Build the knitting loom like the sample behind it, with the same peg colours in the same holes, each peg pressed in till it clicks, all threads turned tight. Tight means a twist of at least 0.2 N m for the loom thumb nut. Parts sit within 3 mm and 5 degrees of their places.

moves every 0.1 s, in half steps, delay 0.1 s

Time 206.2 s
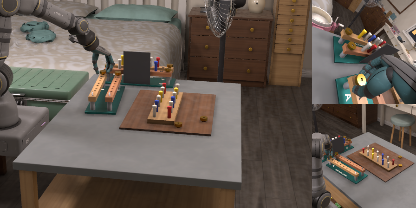C520 R449646742500600499579501561028t513519605i518560605m503560605e376570675

R503498499503400499500e559512471
R502498501502382501500
R502494501502366501500
R502494501502356501500
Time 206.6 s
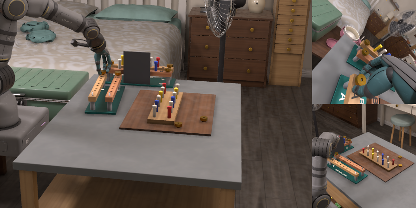C520 R449647742501600498533501594028t513519605i518560605m503560605e384571672

R501496498502354501500
R503500495502354501500
R503500495500354500500
R503502495500356500500
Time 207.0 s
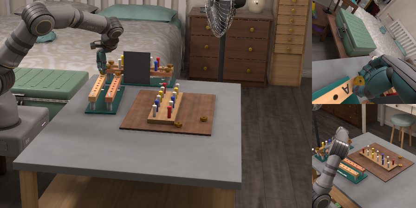C520 R449646742501600500453500588028t513519605i518560605m503560605e405582667

R502502496497362501500
R502502496497376501500
R499502497497406501500
R499500497497444501500
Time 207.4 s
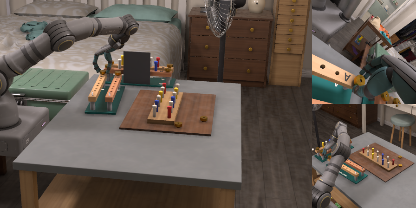C520 R450646742501600501405501531028t513519605i518560605m503560605e420598679

hold
hold
hold
hold
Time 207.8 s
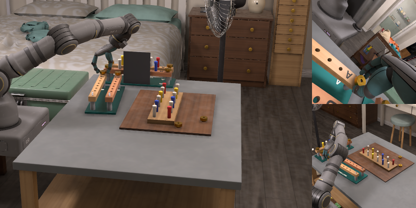C520 R449646742500600500401501514028t513519605i518560605m503560605e421603686

R498498499501514498500t499503500i500498500m500497500
R498498499503534499500t499505500i500495500m500495500
R498498499503572499500t500505500m500495500
R499498497502608501500t500504500i500495500m500496500
R498498499502632501500t501504499i500499499m500499499
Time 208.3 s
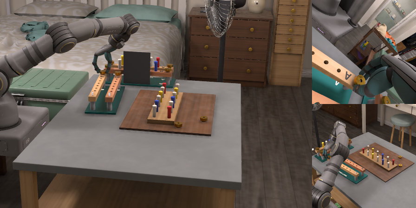C520 R449646742501600500405501530022t512522605i518556605m503556605e420599681

R499498497502644501500t501509497i500495498m500498498
R499498497504646502500t502515495i499492497m500497498
R499498497504648502500t503517495m500496499
R498498499504646502500i499491498
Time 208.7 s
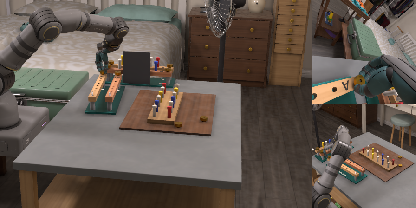C520 R449646742501600500452501588019t511523604i518555605m503554604e408585667

R498500499502644501500
R498500499502634501500
R499500497500622500500t505516495
R501500498500610500500
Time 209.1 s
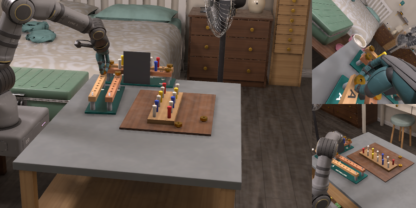C520 R449646742501600500531500595018t511524604i517555605m503554605e387572670

R500498500503600499500
R500498500503592499500
R500498500503590499500
R500498500500600500500
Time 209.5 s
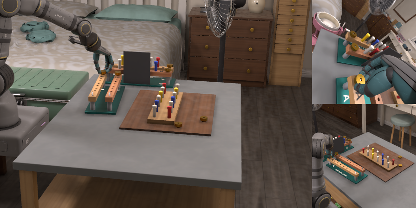C520 R449646742500600500579500562017t512525604i517556605m503554605e376570675

R502498501501612498500t503514496i500489497
R502498501499626497500
R504496500500636496500t503513496m501495498
R504496500499644497500
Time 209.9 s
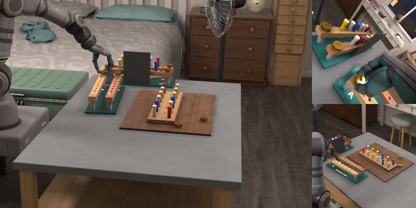C520 R449646742499600501600501507017t512525604i518556605m503554605e380571678

R504498500499646497500
R503498499498648499500
R503498499498646499500
R501498498497638501500
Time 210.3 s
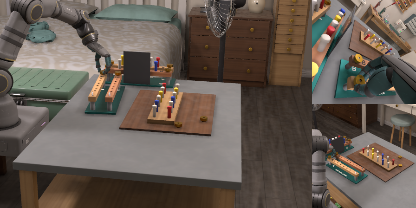C520 R449646742500600502574501433018t512524604i518554605m504553604e394579689

R501498498497624501500
R501498498497592501500t505516495i499492497m500497499
R502498496498554499500
R502498496500524500500
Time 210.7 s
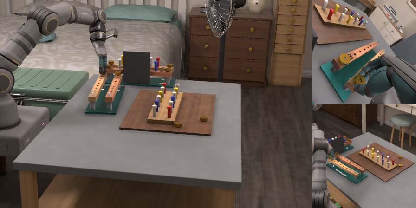C520 R449646742501600501512501401018t511524604i518555605m504553604e403590701

hold
hold
hold
R501500498
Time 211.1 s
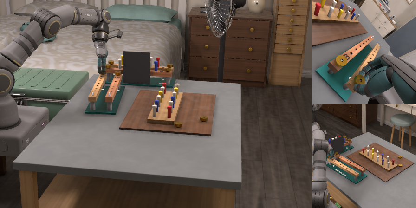C520 R449646742501600501501501400018t512524604i518555605m503553604e404592702

hold
hold
hold
R502498496500484500500t503513497i500493498
R502498496498464499500t501505499i500497500m500499500
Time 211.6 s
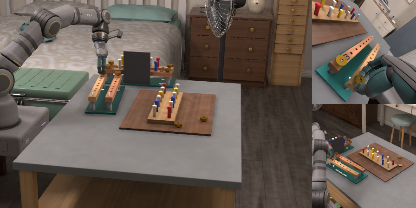C520 R449646742501600501501501400018t512524604i518555605m503553604e404592702

R502498496498426499500t500499500i500501500m500501500
R504498497498394499500m500502500
R501498498498368499500t500499500i500502500m500502500
R501498498498358499500t499498500i500502500m500503500
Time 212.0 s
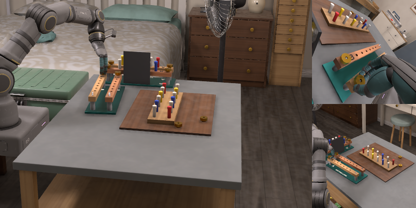C520 R449646742501600501533501406021t513522604i518556605m503554605e400586698

R498498499498354499500
R499498497498354499500i500501500
R496498498498354499500
R496500498500358500500t500499500m500502500
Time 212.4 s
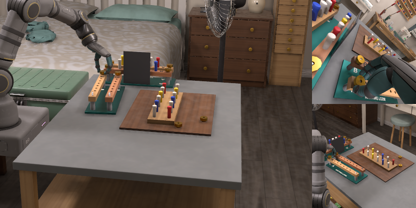C520 R450646742500600501591500459025t512520605i518558605m503557605e388575685

R498498499501372498500
R501498498501390498500
R503496499502404496500
R503496499501410498500
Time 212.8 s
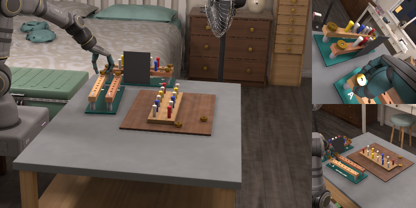C520 R449647742500600500595500532027t512519605i518559605m503559605e377570676

R503496499501412498500
R503496499501414498500
R503498499501406498500e552510476
R502498501503388499500
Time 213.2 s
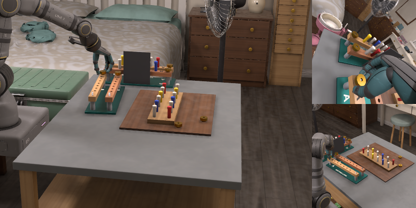C520 R449647742500600499568500573027t512519605i518559605m503559605e377570674

R502496501503370499500
R500494500503358499500
R501496498503354499500i500501500
R502498496500354500500
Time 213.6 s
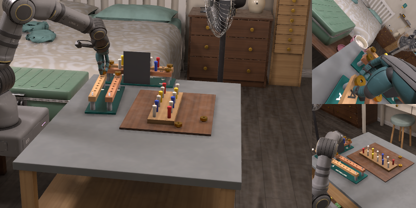C520 R449646742501600500507500600027t512519605i518558605m503559605e393575668

R503502495500354500500
R503502495498354499500
R503502495498360499500
R502502496498374499500
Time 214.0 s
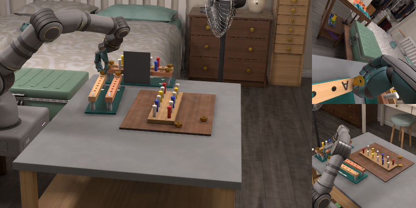C520 R449646742501600501431500572028t512519605i518559605m503559605e413589671

R501500498498398499500
R499500497497436501500
Rm500501500
hold
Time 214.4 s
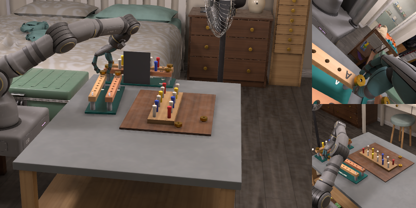C520 R449646742501600501402501519028t512519605i518559605m503559605e421601684

hold
hold
R498498499501514498500t500505500i500496500m500496500
R498498499500534500500
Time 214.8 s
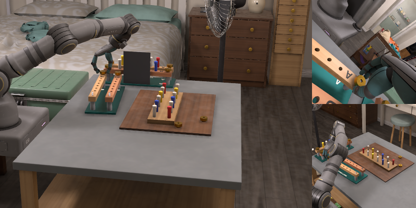C520 R449646742500600501401500515028t512519605i518559605m503560605e421602685

R499498497500572500500t500505500i500496500
R498498499502608501500t501500500i500496500m500496500
R498498499502632501500t501505499i500498500m501500500
R498498499502642501500t501509498i499495499m500499500
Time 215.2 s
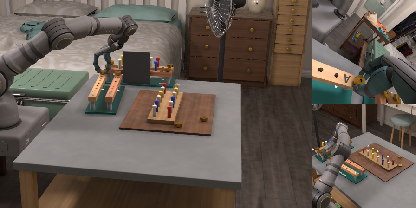C520 R449646742501600500415501553021t512522605i518556605m503555605e418596677

R501498498502646501500t502513496i499495498m500499499
R499498497502648501500t503514496i499494498m500498499
R498498499502648501500t503514496i500493498
R498500499502644501500t503515495i500491497m500498499
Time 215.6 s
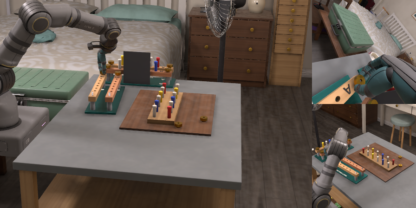C520 R449646742501600500481500598019t511524604i517555605m503555604e403581667

R501500498503634499500
R501500498503620499500t504516496i499490497m500496499
R501498498503608499500t504515496i499489497
R500498500503598499500
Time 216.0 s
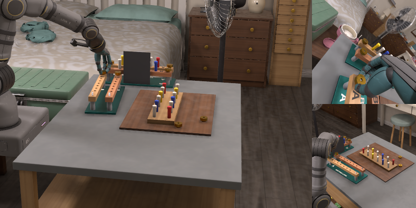C520 R449647742500600500553500585018t511525604i518556605m503555604e382571672

R500498500502594501500
R500498500502592501500
R502498501500600500500
R503498499501612498500
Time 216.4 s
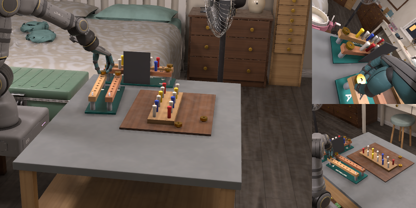C520 R449647742499600500589501546018t512525604i518556605m503555605e376570675

R504498500500626496500
R504496500500638496500
R505496498499644497500
R504498497501646498500
